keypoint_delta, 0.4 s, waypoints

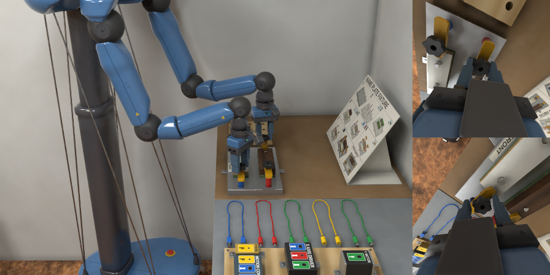R 90 881 1571, 0 100 1, 61 0 79, 47. L 195 867 1773, 1 100 0, 98 -1 17, 35. Base. Camera 964, -1 44 90, 100 3 0

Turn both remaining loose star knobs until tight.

R501501500513500518486501481 L500502499489501497513501503 B500500500
